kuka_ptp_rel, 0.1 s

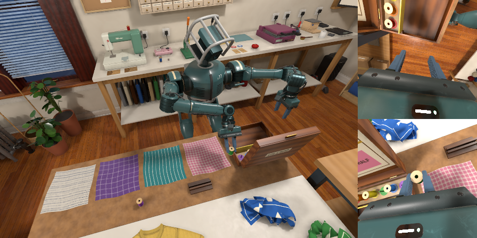R joints 109 17 -108 104 -116 77 99, 530 -28 125, 64 -7 -77, -11 -99 0, 25. L joints 99 62 -75 105 101 -111 -46, 419 313 201, -1 0 -100, -100 0 1, 59. Torso joints 242. Base. Camera 979 -374 864, -71 13 -69, 24 97 -6

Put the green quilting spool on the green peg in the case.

R: PTP_REL {A1 -0.63, A2 -3.55, A3 0.75, A4 -2.97, A5 0.45, A6 0.52, A7 -0.37}
R: GRIP(20.5)
